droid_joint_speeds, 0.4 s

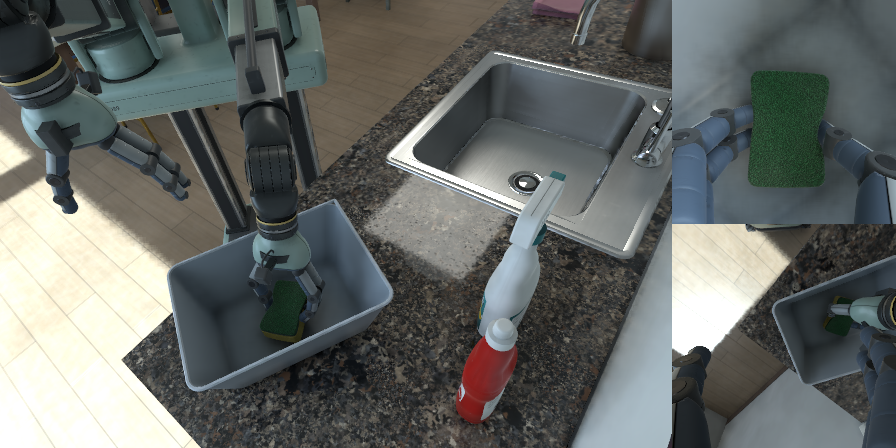R joints -17 110 241 0 -110 -73, 645 16 295, 0 0 -100, 0 100 0, 126, tips 0 -75 146, 12 74 147, -12 74 147. L joints 3 85 146 9 -67 64, 691 172 37, 32 -12 -94, -35 -94 0, 47, tips 0 33 146, 12 -31 147, -12 -31 147. Torso joints 715. Camera 1052 296 639, -66 -4 -75, 10 99 -13

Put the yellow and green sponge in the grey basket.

[0.00, 0.00, 0.000, 0.00, 0.00, 0.00, 0.00, 0.000, 0.000, 0.000, 0.000, 0.000, 0.000, 0.000, 0.000, 0.000, 0.00, -0.01, 0.001, 0.00, 0.01, 0.00, 0.76, 0.000, -0.006, -0.001, 0.000, 0.005, -0.002, 0.000, 0.000, 0.000, 0.000]
